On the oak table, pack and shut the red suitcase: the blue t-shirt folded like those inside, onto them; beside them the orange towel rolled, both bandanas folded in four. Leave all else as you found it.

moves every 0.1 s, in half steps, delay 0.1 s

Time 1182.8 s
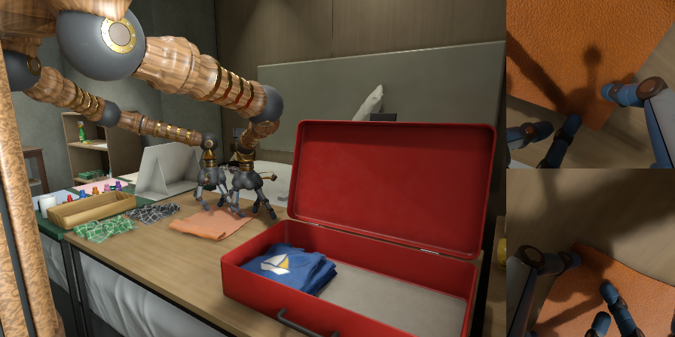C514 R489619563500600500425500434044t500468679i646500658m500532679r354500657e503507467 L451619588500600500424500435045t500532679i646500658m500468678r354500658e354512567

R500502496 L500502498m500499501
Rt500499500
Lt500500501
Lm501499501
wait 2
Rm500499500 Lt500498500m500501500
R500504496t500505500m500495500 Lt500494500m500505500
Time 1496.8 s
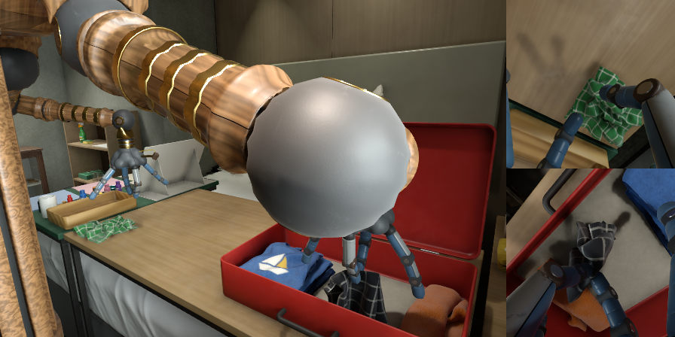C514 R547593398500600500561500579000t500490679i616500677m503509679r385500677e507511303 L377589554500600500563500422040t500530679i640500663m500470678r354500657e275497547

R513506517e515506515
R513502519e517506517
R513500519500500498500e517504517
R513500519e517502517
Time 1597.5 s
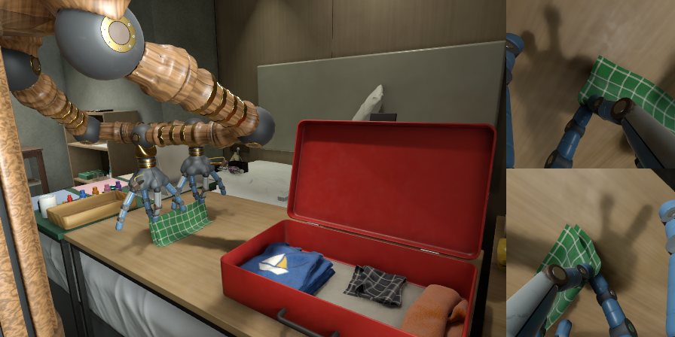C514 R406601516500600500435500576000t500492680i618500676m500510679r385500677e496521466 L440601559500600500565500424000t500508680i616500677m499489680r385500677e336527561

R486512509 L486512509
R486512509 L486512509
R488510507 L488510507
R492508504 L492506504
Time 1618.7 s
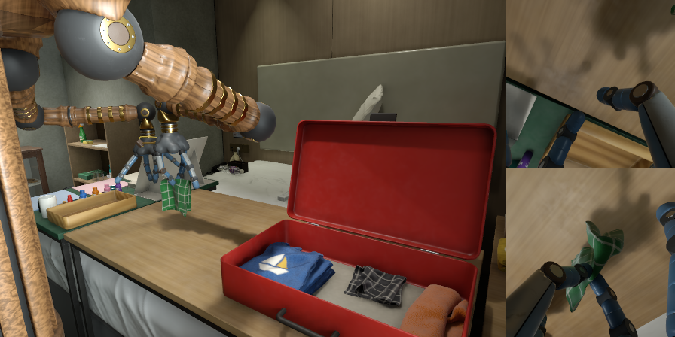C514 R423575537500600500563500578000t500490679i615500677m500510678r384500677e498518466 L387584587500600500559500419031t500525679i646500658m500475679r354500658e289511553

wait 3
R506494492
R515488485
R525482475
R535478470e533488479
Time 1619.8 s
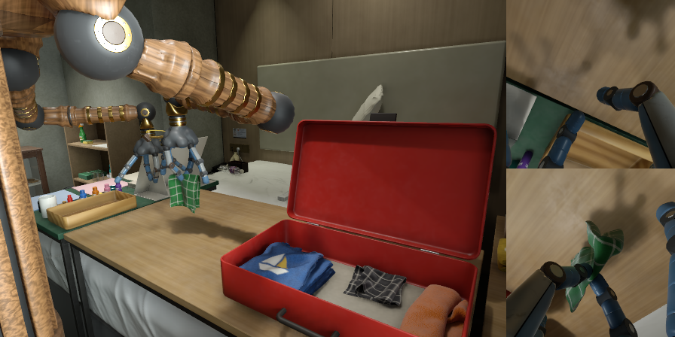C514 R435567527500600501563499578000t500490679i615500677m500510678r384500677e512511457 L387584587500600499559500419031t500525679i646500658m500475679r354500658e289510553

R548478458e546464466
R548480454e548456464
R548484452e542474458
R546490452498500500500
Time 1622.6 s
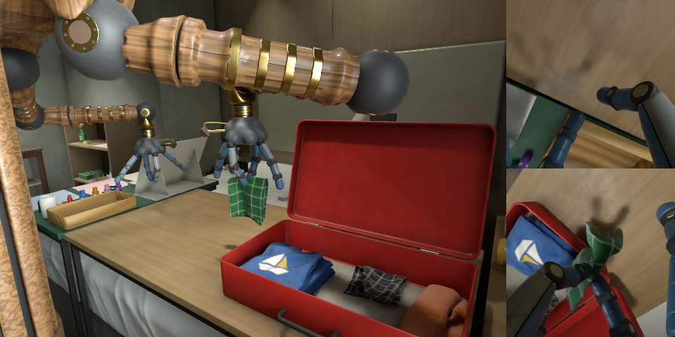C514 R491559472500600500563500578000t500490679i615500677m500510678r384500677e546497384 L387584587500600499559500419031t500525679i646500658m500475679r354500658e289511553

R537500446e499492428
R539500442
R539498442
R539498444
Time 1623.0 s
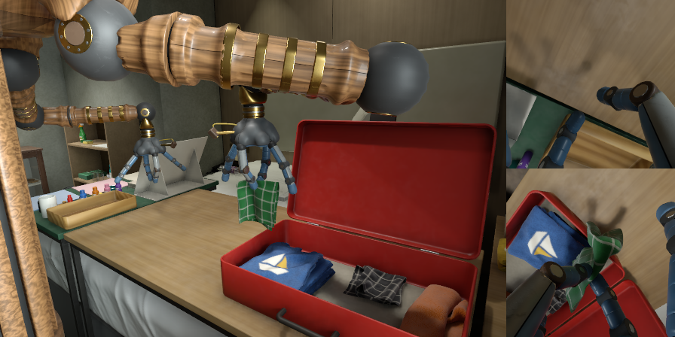C514 R499559460500600501563500578000t500490679i615500677m500510678r384500677e545496366 L387584587500600500559500419031t500525679i646500658m500475679r354500658e289511553

R539500446
R537500446e485490429
R537500444e481490431
R537500444e479490431
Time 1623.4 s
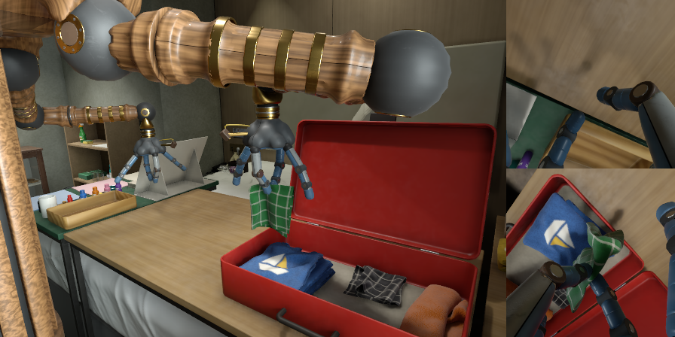C514 R508559448500600501563500578000t500490679i615500677m500509678r384500677e541494349 L388584587500600500559500419031t500525679i646500658m500475679r354500658e289510553

R537500444
R537500444
R535500444
R535500444
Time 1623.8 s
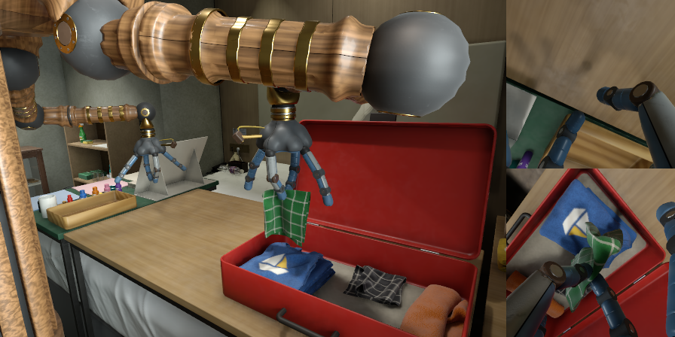C514 R516560436500600501563500578000t500490679i615500677m500509678r384500677e535493333 L388584587500600500559500419031t500525679i646500658m500475679r354500658e289511553

R535500444
R535502444
R535502444e468486449
R535500444
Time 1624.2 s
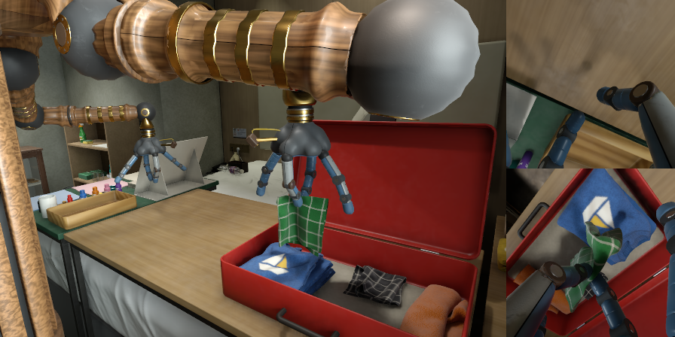C514 R524560424500600501563500578000t500490679i615500677m500509678r384500677e527492319 L388584587500600500559500419031t500525679i646500658m500475679r354500658e289511553

R533500441
R531504441
R527508441
R523512441
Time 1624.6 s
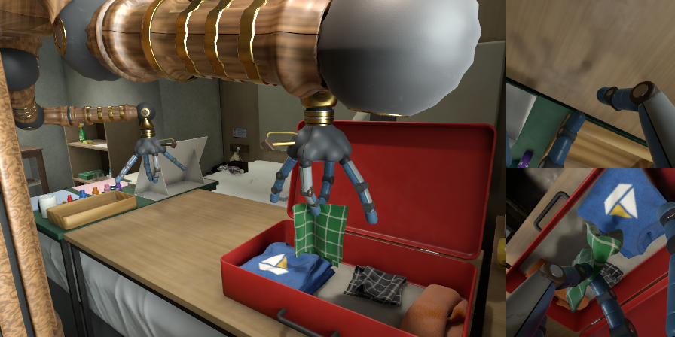C514 R531561411500600501563500578000t500490679i615500677m500509678r384500677e518491307 L388584587500600500559500419031t500525679i646500658m500475679r354500658e289511553

R519518441e458496456
R515522441
R510530450
R506538466
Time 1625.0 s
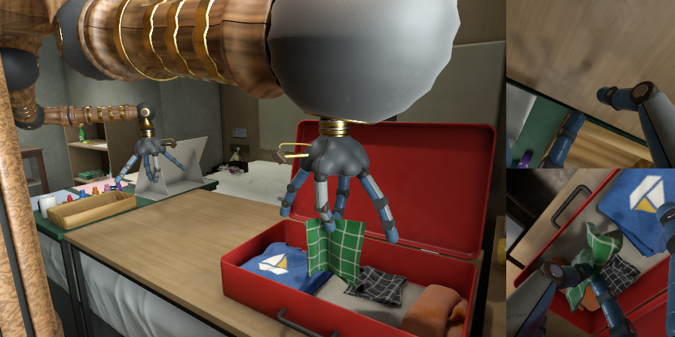C514 R535567399500600501563500578000t500490679i615500677m500509678r384500677e508492298 L388584587500600500559500419031t500525679i646500658m500475679r354500658e289511553

R503536480
R501526488
R500514492
hold
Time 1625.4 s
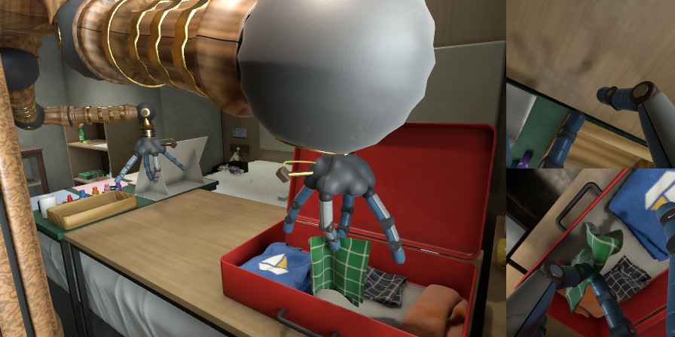C514 R535573396500600500563500578000t500490679i615500677m500509678r384500677e505495296 L388584587500600500559500419031t500525679i646500658m500475679r354500658e289511553

hold
hold
hold
hold
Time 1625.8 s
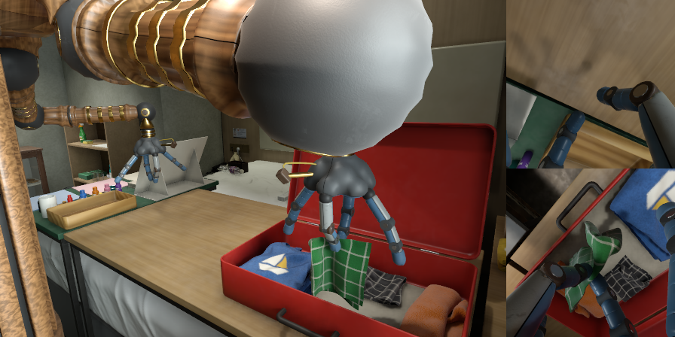C514 R535573396500600500563500578000t500490679i615500677m500509678r384500677e505495296 L388584587500600500559500419031t500525679i646500658m500475679r354500658e289511553

R496498500
hold
R498498500
hold
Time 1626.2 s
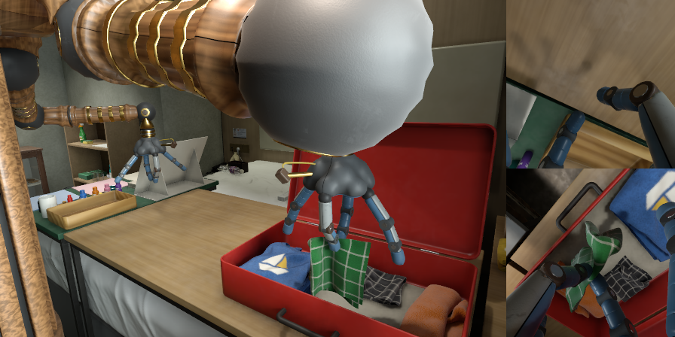C514 R535573396500600500563500578000t500490679i615500677m500509678r384500677e505495297 L388584587500600500559500419031t500525679i646500658m500475679r354500658e289511553

hold
hold
hold
hold
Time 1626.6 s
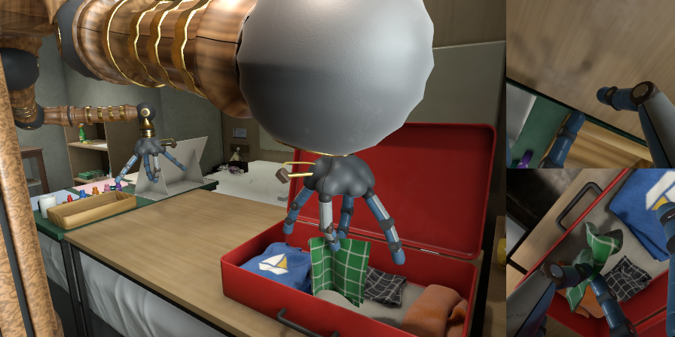C514 R535573396500600500563500578000t500490679i615500677m500509678r384500677e505495297 L388584587500600500559500419031t500525679i646500658m500475679r354500658e289511553

hold
hold
hold
hold
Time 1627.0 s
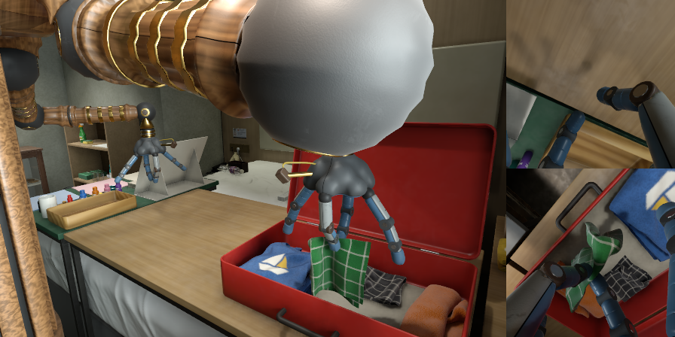C514 R535573396500600500563500578000t500490679i615500677m500509678r384500677e505495297 L388584587500600500559500419031t500525679i646500658m500475679r354500658e289511553

hold
R498504498
R498508496
R498512492
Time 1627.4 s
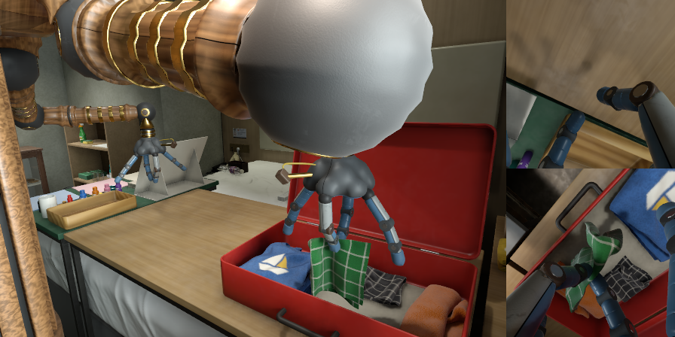C514 R535574396500600500563500578000t500490679i615500677m500509678r384500677e505495296 L388584587500600500559500419031t500525679i646500658m500475679r354500658e289511553

R498514490
R499518488e502480498
R499520486e506460496
R499518484e506454496
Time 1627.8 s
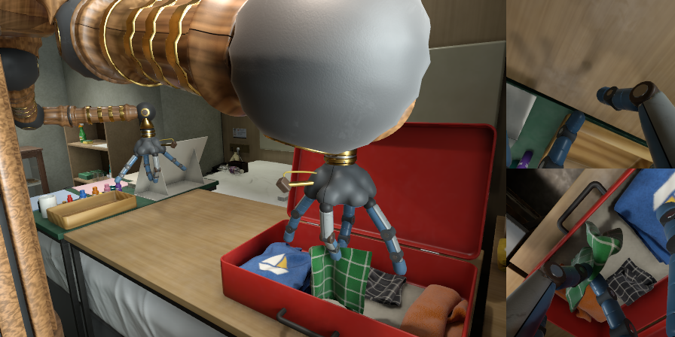C514 R535578394500600500563500578000t500490679i615500677m500509678r384500677e504492295 L388584587500600500559500419031t500525679i646500658m500475679r354500658e289511553

R499516482e504454496
R501514480e502458496
R501516480e502466498
R503516480e502474500
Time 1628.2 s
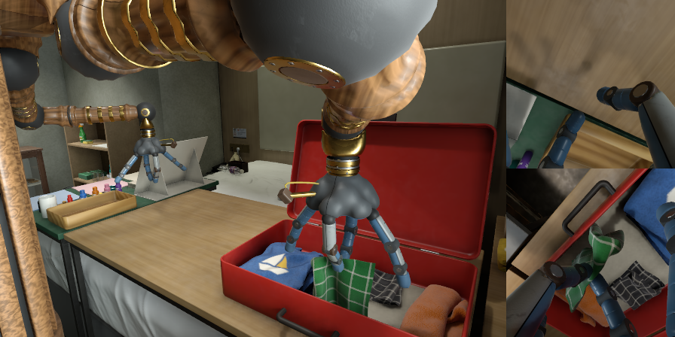C514 R536582390500600500563500578000t500490679i615500677m500509678r384500677e504483294 L388584587500600500559500419031t500525679i646500658m500475679r354500658e289511553

R505516480e502480502
R505516482e500488500
R503514486e502492502
R500510490e506484504
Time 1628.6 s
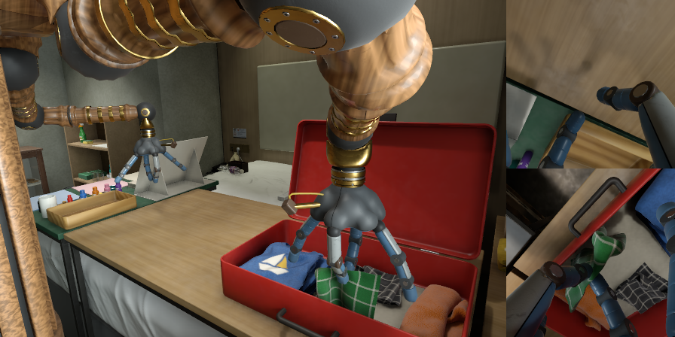C514 R537586386500600500563500578000t500490679i615500677m500509678r384500677e504479294 L388584587500600500559500419031t500525679i646500658m500475679r354500658e289511553

R502504492e510480508
R500502496e508488506
hold
R498498500
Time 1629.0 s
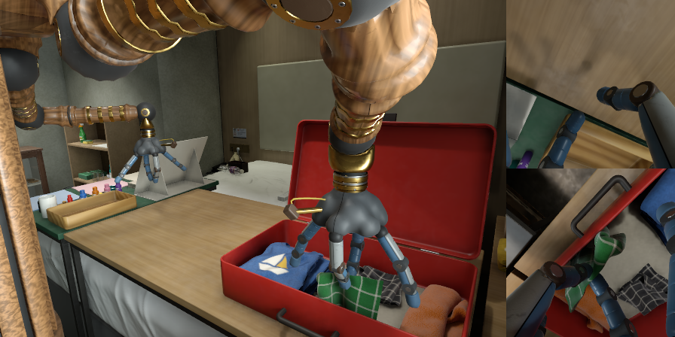C514 R537587386500600500563500578000t500490679i615500677m500509678r384500677e505476295 L388584587500600500559500419031t500525679i646500658m500475679r354500658e289511553

hold
hold
hold
hold
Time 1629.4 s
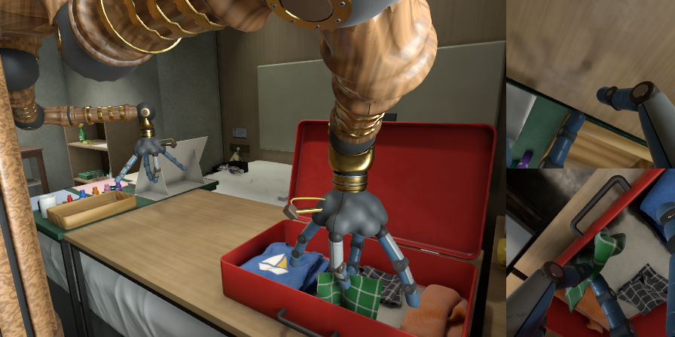C514 R537587386500600500563500578000t500490679i615500677m500509678r384500677e505476295 L388584587500600500559500419031t500525679i646500658m500475679r354500658e289511553

hold
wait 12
R500500500e510492508
R502502502e517480515
R504504504e521480519
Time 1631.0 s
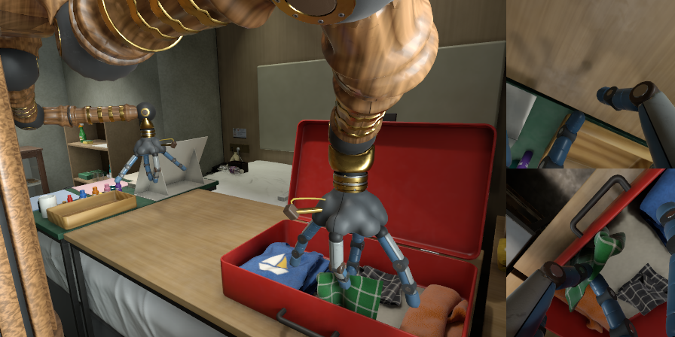C514 R538587386500600500563500578000t500490679i615500677m500509678r384500677e507474296 L388584587500600500559500419031t500525679i646500658m500475679r354500658e289511553

R506506504e519484517
R508508508e519494517
R510508508
R512506509
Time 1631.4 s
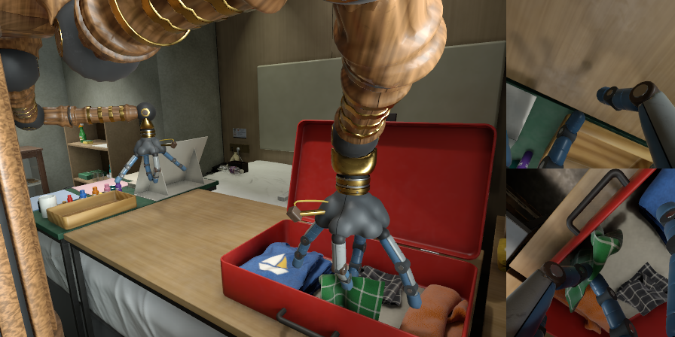C514 R540589388500600500563500578000t500490679i615500677m500509678r384500677e510473299 L388584587500600500559500419031t500525679i646500658m500475679r354500658e289511553

R512506511
R509506512
R510506510
R512506511
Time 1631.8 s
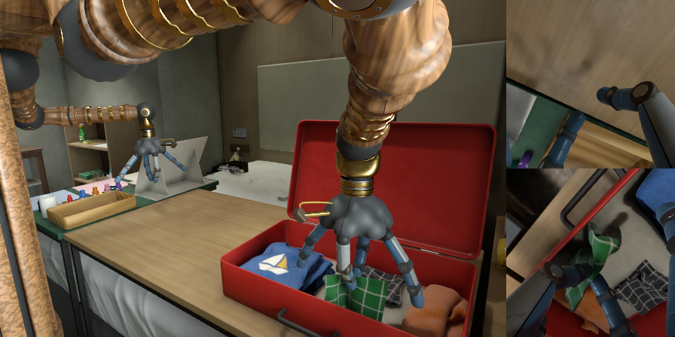C514 R542591390500600500563500578000t500490679i615500677m500509678r384500677e513475301 L388584587500600500559500419031t500525679i646500658m500475679r354500658e289511553

R509506512
R509506512
R510506510
R508504510502500500500
